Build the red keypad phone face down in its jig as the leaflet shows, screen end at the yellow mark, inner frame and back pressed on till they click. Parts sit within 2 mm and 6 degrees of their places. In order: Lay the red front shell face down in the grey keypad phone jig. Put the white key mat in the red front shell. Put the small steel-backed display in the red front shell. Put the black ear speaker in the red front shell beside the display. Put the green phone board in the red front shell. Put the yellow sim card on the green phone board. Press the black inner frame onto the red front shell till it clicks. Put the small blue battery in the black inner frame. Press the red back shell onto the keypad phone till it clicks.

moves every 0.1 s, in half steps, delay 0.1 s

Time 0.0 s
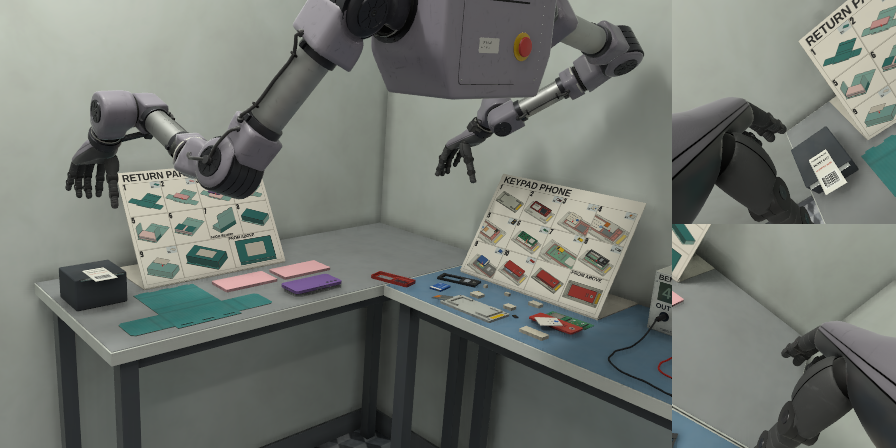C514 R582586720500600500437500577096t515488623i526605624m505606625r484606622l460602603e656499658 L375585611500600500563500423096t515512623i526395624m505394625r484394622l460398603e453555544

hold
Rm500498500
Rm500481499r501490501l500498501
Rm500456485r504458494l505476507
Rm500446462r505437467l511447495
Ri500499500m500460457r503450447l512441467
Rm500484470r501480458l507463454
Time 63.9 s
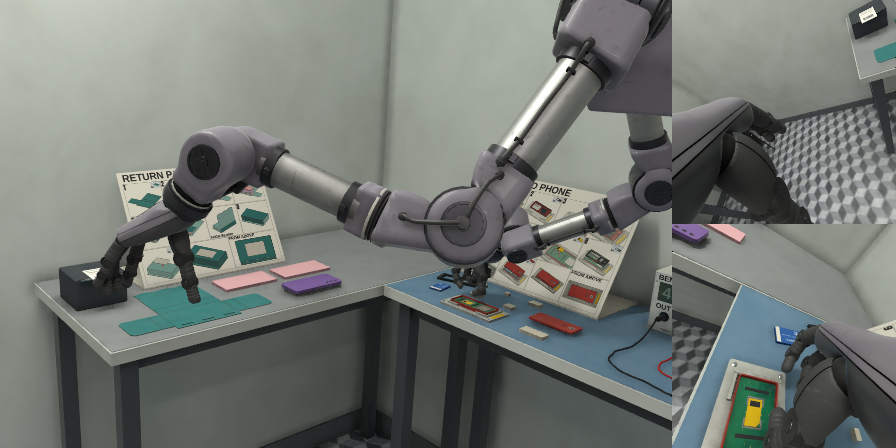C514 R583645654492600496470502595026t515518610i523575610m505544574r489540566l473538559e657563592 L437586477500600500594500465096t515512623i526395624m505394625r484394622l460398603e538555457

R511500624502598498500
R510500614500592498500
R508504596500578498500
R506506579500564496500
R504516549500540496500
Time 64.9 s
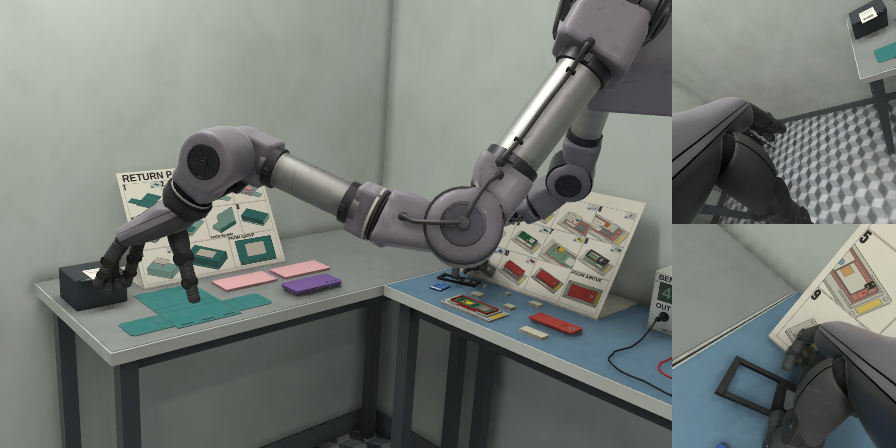C514 R586649690493600504562501578029t515516609i524576610m505544574r489540566l473538559e623564613 L437585477500600500594500465096t515512623i526395624m505394625r484394622l460398603e538555457

R498506500502502498500
R496512500
R494512499
R498510500
hold
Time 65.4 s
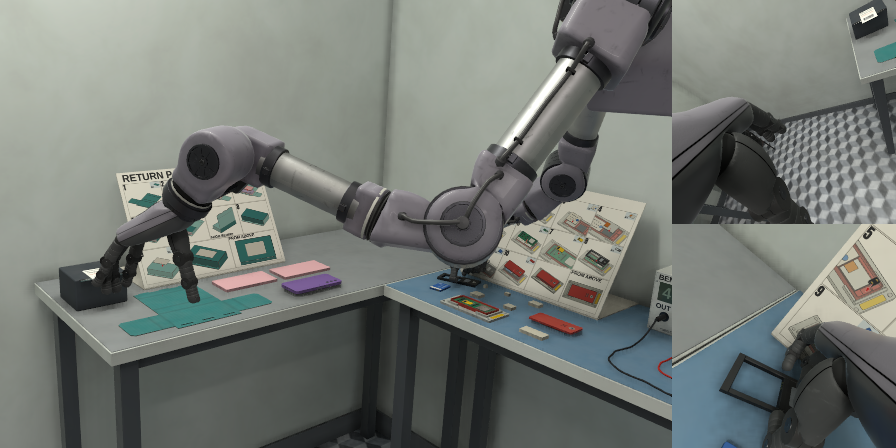C514 R585651689494600505563500578029t515516609i524576610m505544574r489540566l473538559e620564613 L437585477500600500594500465096t515512623i526395624m505394625r484394622l460398603e538555457

hold
hold
Rt500504500i500498500
Rt500507500i499495500
hold
Ri499495500
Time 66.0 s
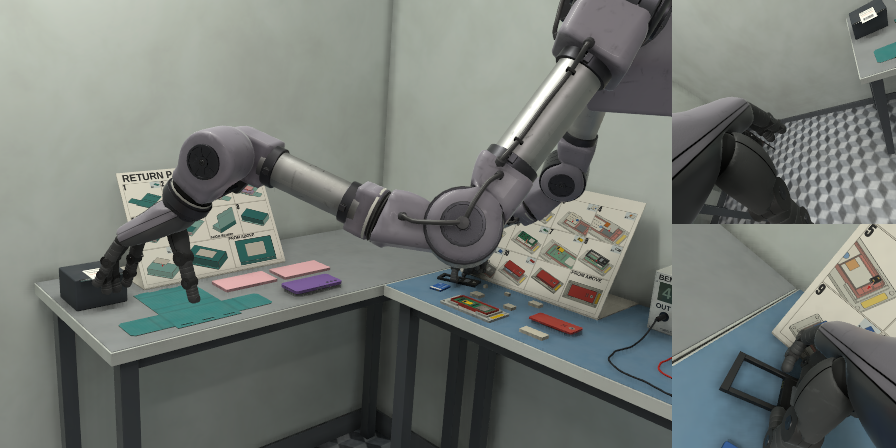C514 R585651689494600505563500578023t515521609i523573610m505544574r489540566l473538559e620564613 L437585477500600500594500465096t515512623i526395624m505394625r484394622l460398603e538555457

Rt501500499i500498499
Rt501502499i500496498m500500498r500500499l500500499
Rt501506498i500494497m500500497r500500497l500500497
Ri500494498m500500497
Rt500508498i499493498m500500497r500500497l500500498
Rm500500497r500500497l500500498
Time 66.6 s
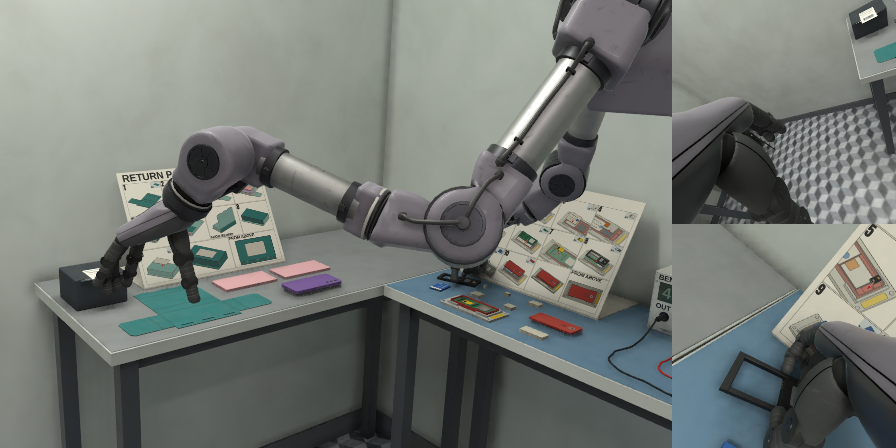C514 R585651689494600505563500578023t515520609i523572610m505544571r489540563l473538557e620564613 L437585477500600500594500465096t515512623i526395624m505394625r484394622l460398603e538555457

Rm500500497l500500498
Rt502507498m500500497r500500497l500500498
hold
R500498500m500500497r500501497l500501498
R500484500
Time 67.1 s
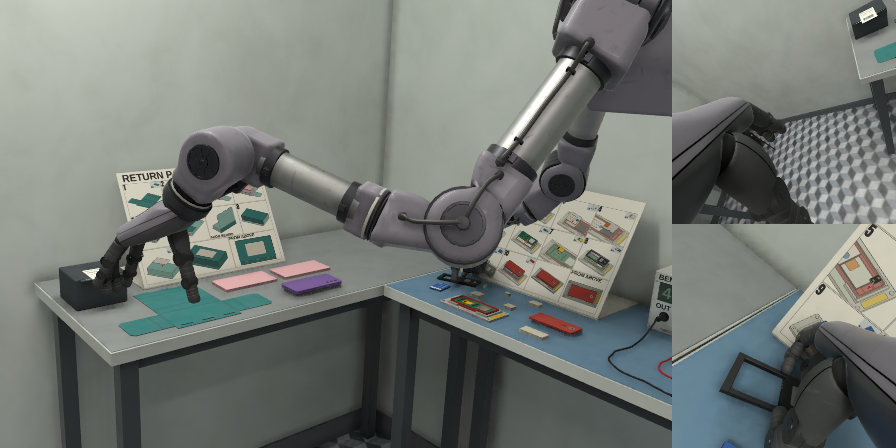C514 R585651689494600505563500578023t515520608i523572610m505544567r489540559l473538554e620564613 L437585477500600500594500465096t515512623i526395624m505394625r484394622l460398603e538555457

R500466496m500500497r500501498l500501498
R501460472500506500500
R501464442500512500500
R500478407500518500500m500501499r500502499l500501499
R498490387500522500500
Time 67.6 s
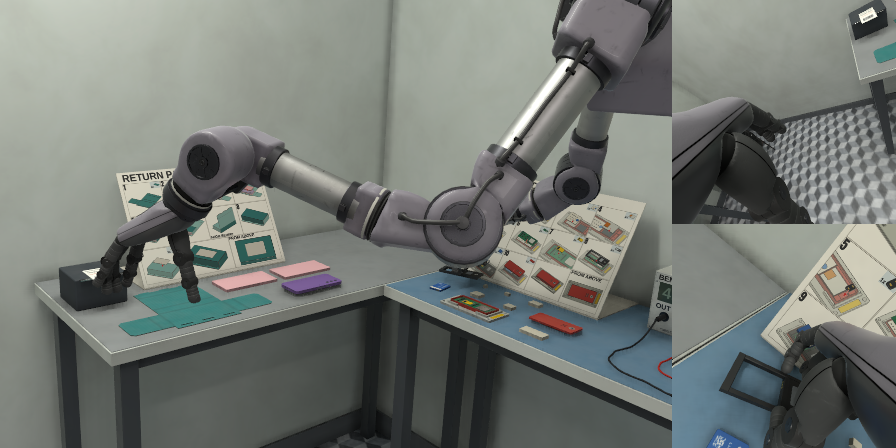C514 R586644684494600506566500575023t515520608i523572610m505544563r488542556l473539552e627565610 L437586477500600500594500465096t515512623i526395624m505394625r484394622l460398603e538555457

R498498373500524500500
R500502375500524500500
R500504385500524500500
R499504397500522500500
R499504413500516500500
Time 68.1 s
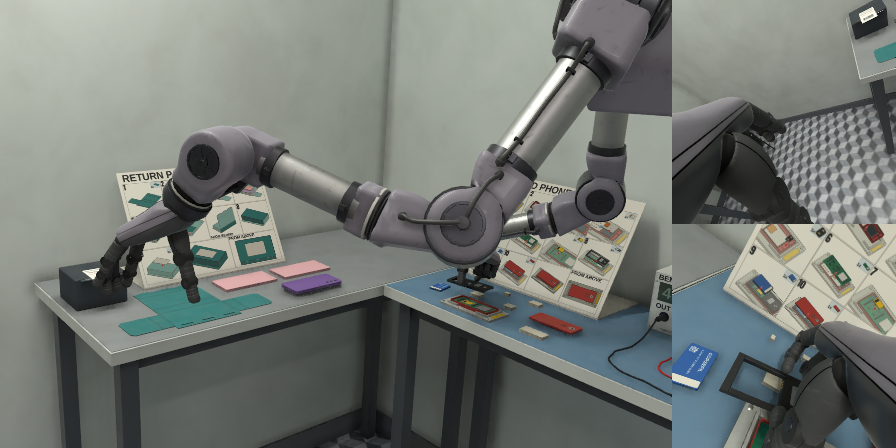C514 R586642654495600508580499560023t515520608i523572610m505545563r488543555l472540551e632569590 L437585477500600500594500465096t515512623i526395624m505394625r484394622l460398603e538555457

R499506429498514500500
R500512454
R499518476500504500500
R499514492500502500500
R500506498
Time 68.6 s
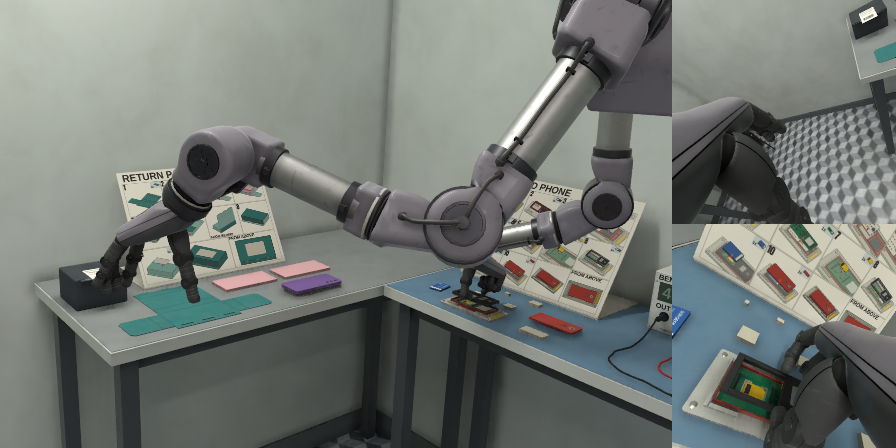C514 R586645638496600508585500552023t515520608i523572610m505545563r488543555l472540551e630570579 L437585477500600500594500465096t515512623i526395624m505394625r484394622l460398603e538555457

hold
hold
R500504500
R498508500502498498500
R498508500
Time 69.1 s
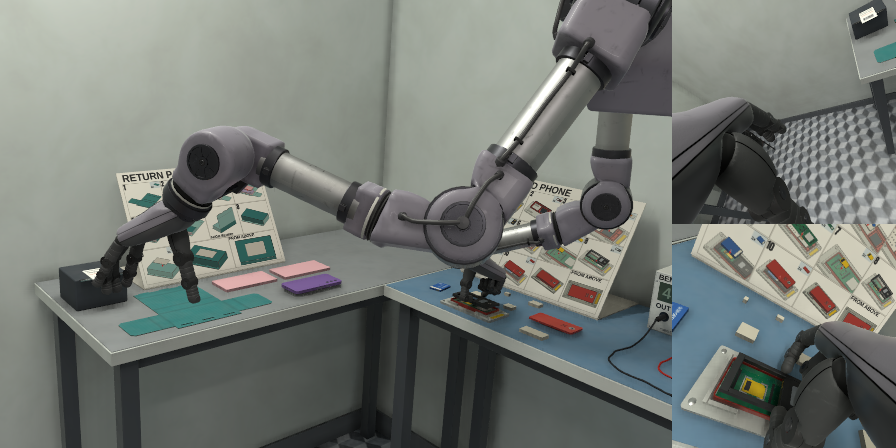C514 R586646638496600508586500551023t515520608i523572610m505545563r488543555l472540551e630570579 L437585477500600500594500465096t515512623i526395624m505394625r484394622l460398603e538555457

R498508500
hold
hold
hold
hold
R500504500
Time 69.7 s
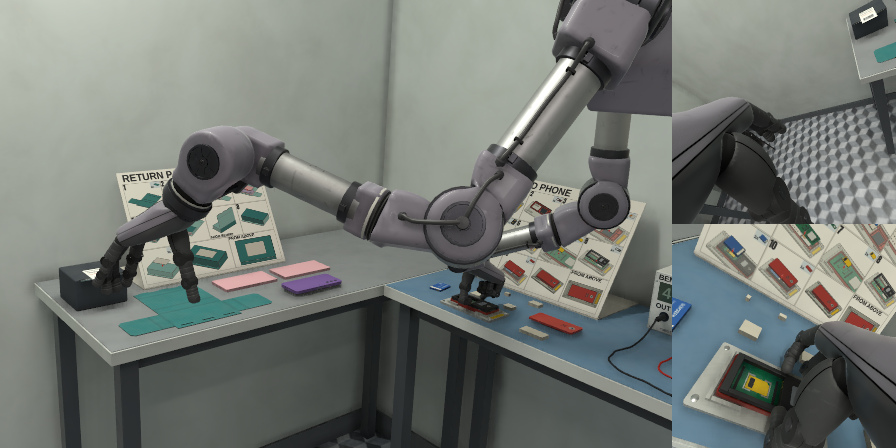C514 R585647638496600509585499552023t515520608i523572610m505545563r488543555l472540551e629570579 L437585477500600500594500465096t515512623i526395624m505394625r484394622l460398603e538555457

R500510500
R500510500
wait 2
Rt501505500i499494498
R500500500t500502500i500498499
Rt500499500i500501500
hold
Rt500498500i500502500
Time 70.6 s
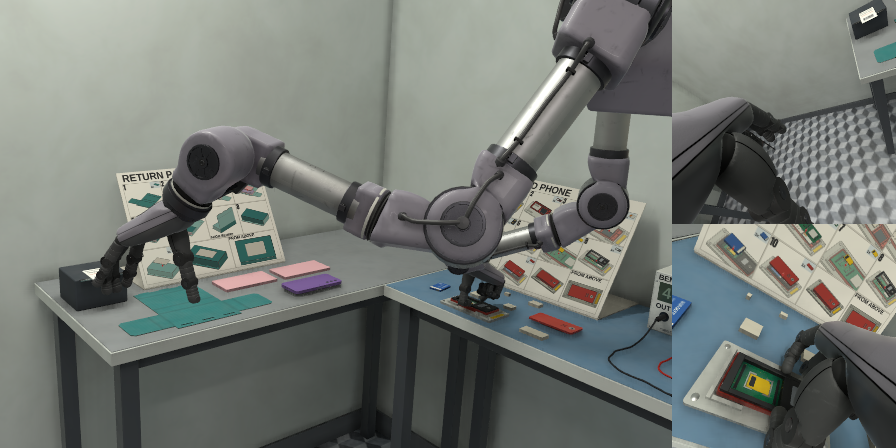C514 R585648638496600509585499552024t515520608i523572610m505545563r488543555l472540551e628570579 L437586477500600500594500465096t515512623i526395624m505394625r484394622l460398603e538555457

Ri500502500m500500501r500499501l500500501
R500498500t501502500i500498500m500499512r501497511l501498509
R498486504500494500500t501504500i500496499m500499511r500497510l501498508
R497476510500486500500t501502500i500499500m500500508l500499506
R491478527500466500500t500501500i500499500
R485486542498444500500m500500501r500500501
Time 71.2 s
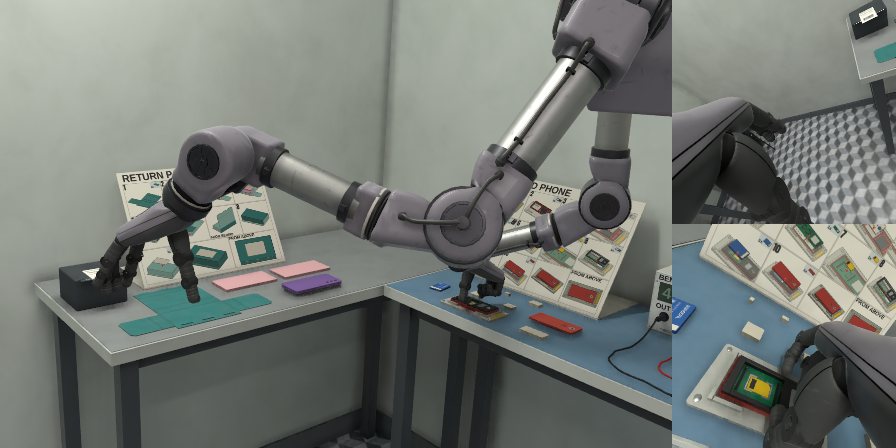C514 R585646639496600509583499556021t516521608i523571609m505544573r489540565l473538559e630570579 L437585477500600500594500465096t515512623i526395624m505394625r484394622l460398603e538555457

R479494558498426500500
R476496565500414500500
R473498571500406502500i500501500
R473498573500402502500
R470498575500402502500
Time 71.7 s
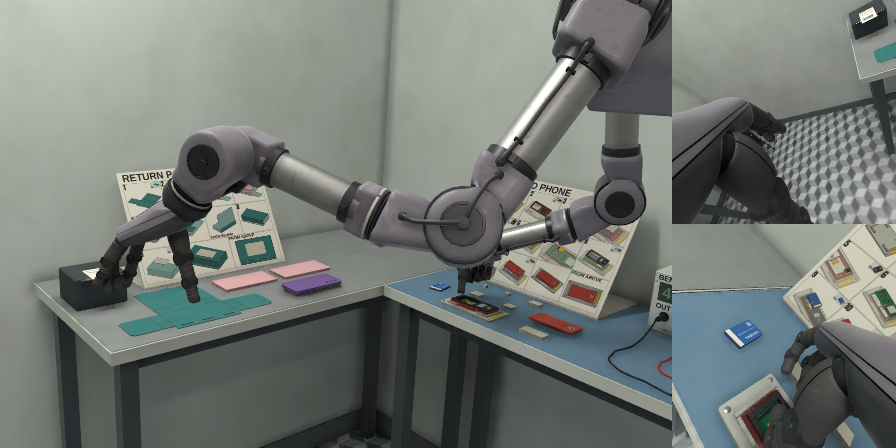C514 R579644653493600503532499595021t516521608i523571610m505544574r489540566l473538559e640569586 L437585477500600500594500465096t515512623i526395624m505394625r484394622l460398603e538555457

R471500571500406500500
R473502567500412500500
R476502560500420502500
R479506552500432502500
R485510540500448502500
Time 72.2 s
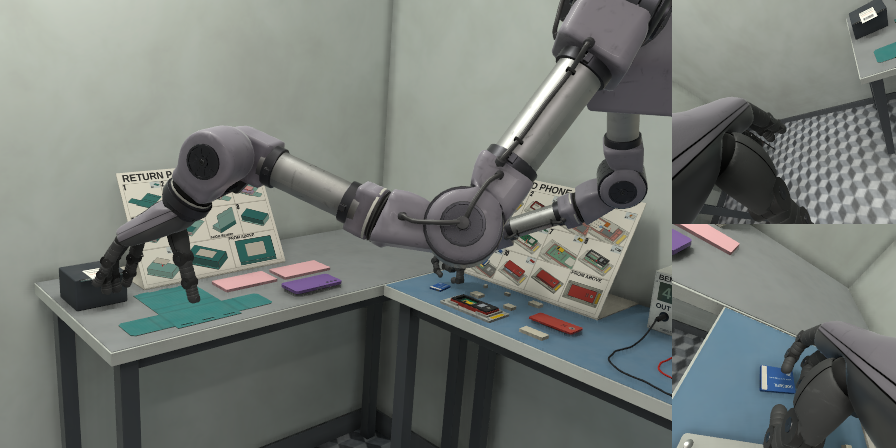C514 R572645670494600496454500589021t516521608i523572610m505544574r489540566l473538559e646564605 L437585477500600500594500465096t515512623i526395624m505394625r484394622l460398603e538555457

R489516525500470502500
R497522512500486500500
R500518500
hold
hold
